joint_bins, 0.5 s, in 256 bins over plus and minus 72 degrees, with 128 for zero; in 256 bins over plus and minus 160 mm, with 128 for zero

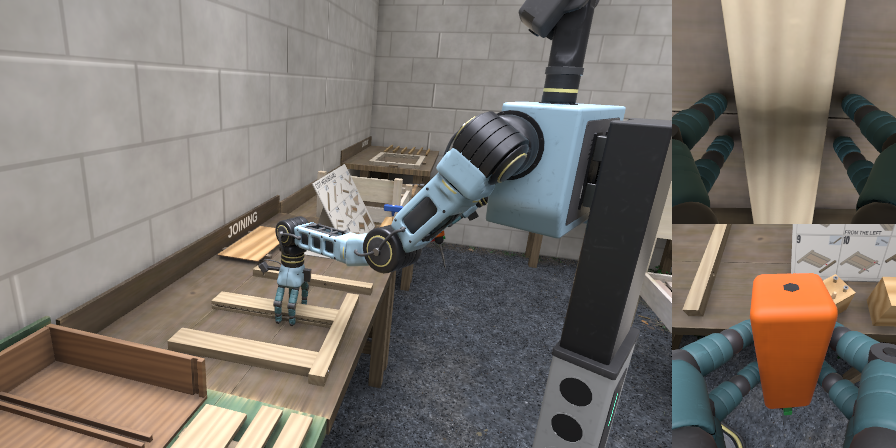R joints -32 34 16 128 60 -47 62, 438 -272 970, 71 41 -58, 50 -87 0, 34, tips 19 -22 128, 19 28 132, -19 28 132, -19 -22 129. L joints 31 2 -2 56 3 -87 120, 540 245 798, 0 0 -100, 49 -87 0, 82, tips 19 49 131, 19 -49 131, -19 -49 131, -19 49 131. Torso joints 794. Base. Camera -236 938 1376, 64 -70 -31, -73 -68 4

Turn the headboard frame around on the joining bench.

128 128 128 128 128 128 128 45 128 128 128 128 128 128 128 128 128 128 128 128 128 128 128 128 128 128 128 116 128 113 128 128 142 128 128 143 128 128 114 128 128 128 128 128
